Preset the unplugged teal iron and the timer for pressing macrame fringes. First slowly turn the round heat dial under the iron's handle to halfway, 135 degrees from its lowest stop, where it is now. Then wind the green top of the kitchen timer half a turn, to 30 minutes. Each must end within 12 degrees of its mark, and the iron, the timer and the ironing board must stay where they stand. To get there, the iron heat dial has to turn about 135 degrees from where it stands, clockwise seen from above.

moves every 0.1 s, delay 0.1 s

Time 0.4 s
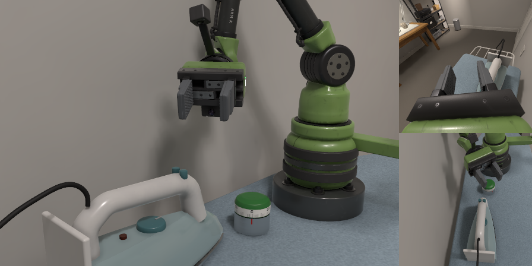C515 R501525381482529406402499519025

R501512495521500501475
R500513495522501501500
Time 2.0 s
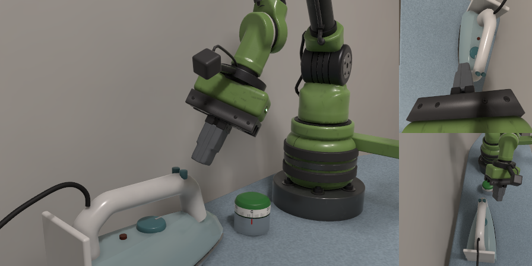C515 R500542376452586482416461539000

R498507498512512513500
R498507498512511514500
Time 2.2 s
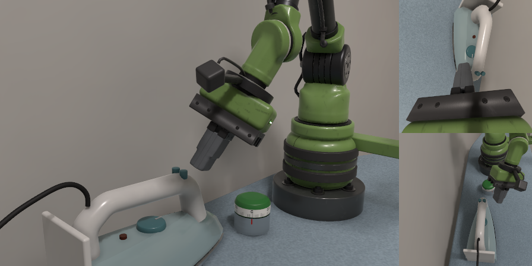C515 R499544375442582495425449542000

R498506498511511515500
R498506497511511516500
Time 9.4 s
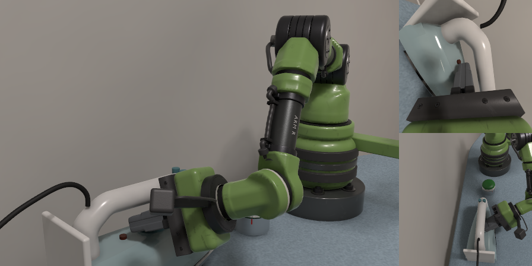C515 R479560371414537534476410537000

hold
R498501501
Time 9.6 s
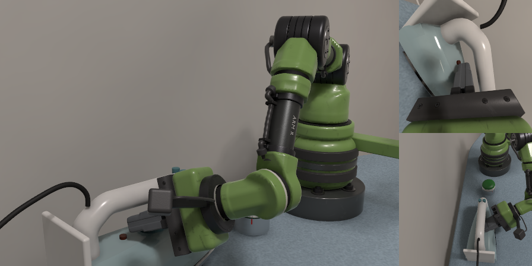C515 R479560371414537534476410537000

hold
R499500501
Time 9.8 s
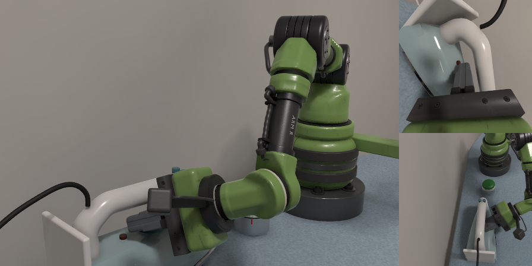C515 R479560371414537534476410537000

R499498501
R499496501
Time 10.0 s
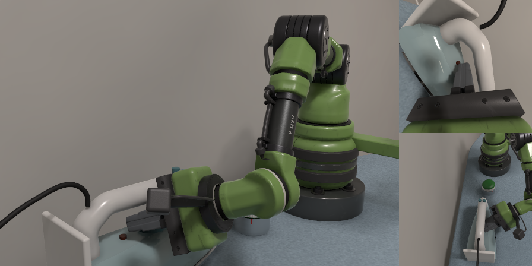C515 R479560371414537534476410537000

R500495500
R504494499
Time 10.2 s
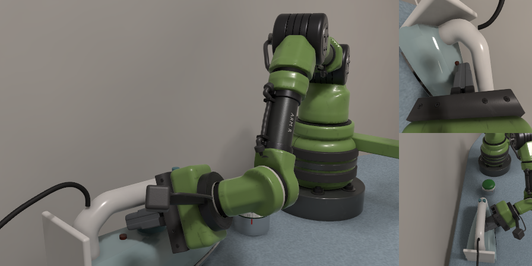C515 R478559371414538534476411538000

R509494498
R517491497
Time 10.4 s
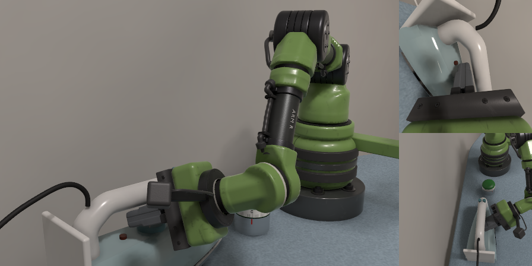C515 R480558371414538534476411538000

R523487497
R530484499
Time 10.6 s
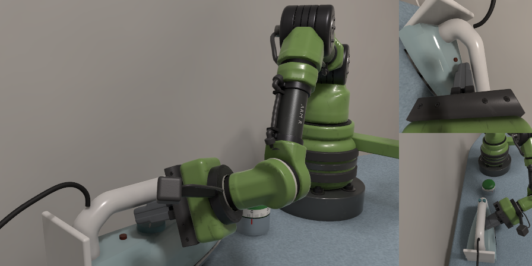C515 R484556370414538534476411538000

R532482502
R530483503
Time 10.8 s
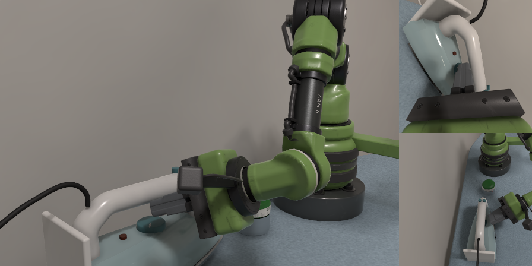C515 R490553370414538534476411538000

R524485503
R516490503
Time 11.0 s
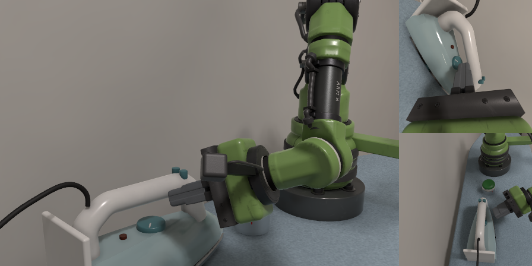C515 R494550371414538534476411538000

R509494502
hold
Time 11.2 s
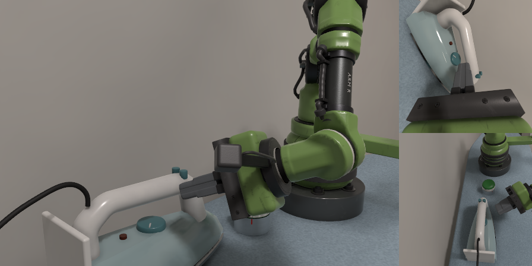C515 R496549371414538534476411538000

hold
hold
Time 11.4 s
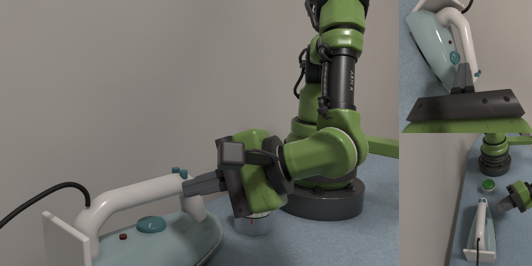C515 R497549371414538534476411538000

R501499499501496500500
R502498499502490500500
R504497498504484500500
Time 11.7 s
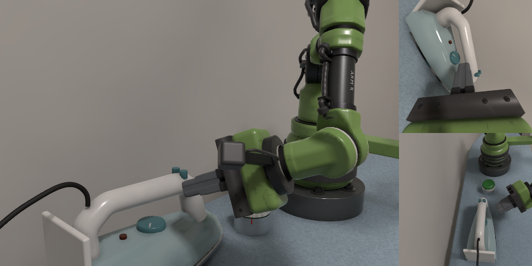C515 R497548371412537530474410535000

R505496498504481499500
R505496498504479497500
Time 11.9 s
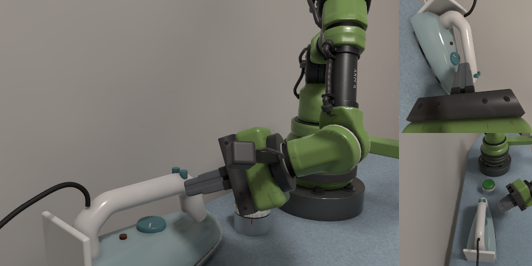C515 R498548371410537523471409531000

R505496499503478496500
R506497499503478494500
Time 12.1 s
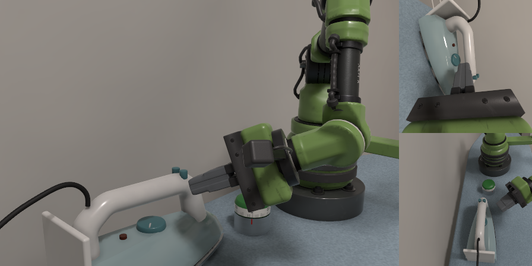C515 R498547371408538512466409525000

R507498500502479493500
R508498501502480491500
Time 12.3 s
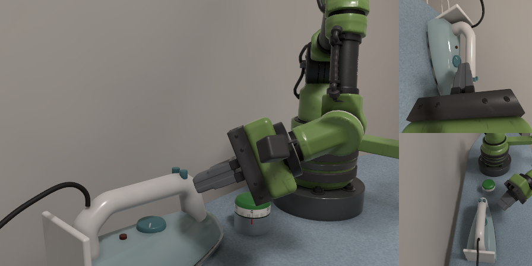C515 R500547370409541500459410518000

R509499503501480490500
R509499504501481488500
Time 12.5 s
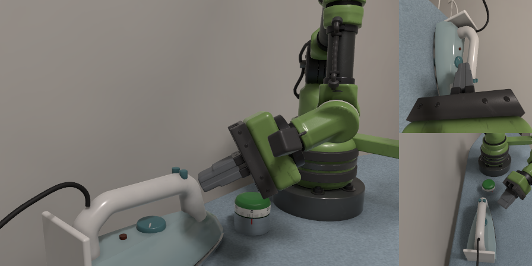C515 R501546371412546489453413512000

R510500505501481487500
R510500506502482487500
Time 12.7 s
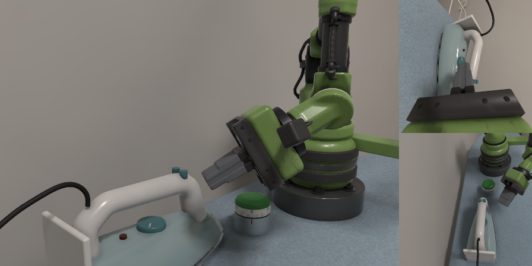C515 R503546371418553479445417505000

R510501508502483486500
R511502510503483486500
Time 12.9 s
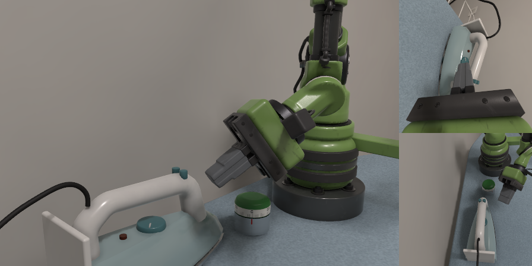C515 R505546373425560470438421497000

R512503512504483485500
R512504514506483486500
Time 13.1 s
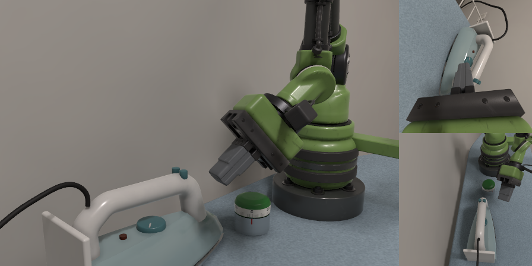C515 R507546374435567464432427489000

R512504516507483487500
R512505517509483488500
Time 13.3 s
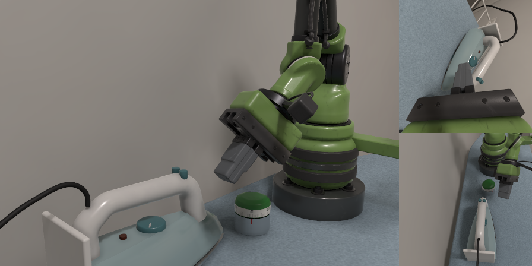C515 R509547377445573460428434479000

R511506519511483490500
R510507520513483491500
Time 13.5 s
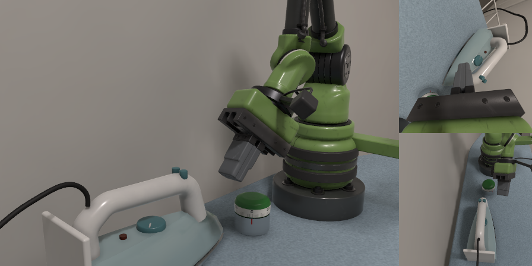C515 R511548380455579459426441468000

R510507521514484493540
R509508521515484494540
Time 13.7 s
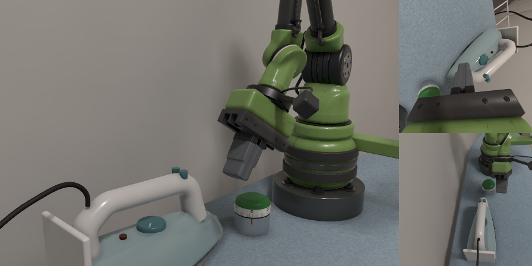C515 R513549384463585461427448456000

R509508521515484495540
R508509522515484495540
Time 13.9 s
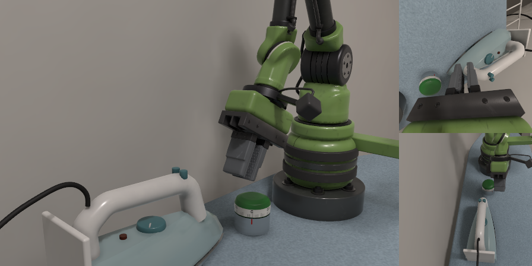C515 R515551388470589466430455444032

R508509522515484496540
R508509522516484495533
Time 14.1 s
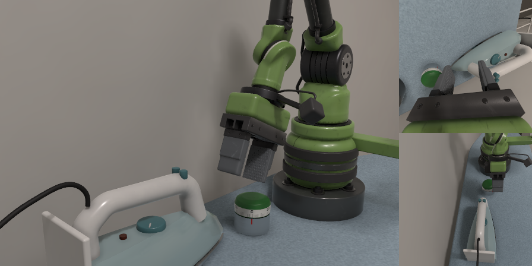C515 R516552392476593472435463433071

R508509522516484494500
R507509523515484493500
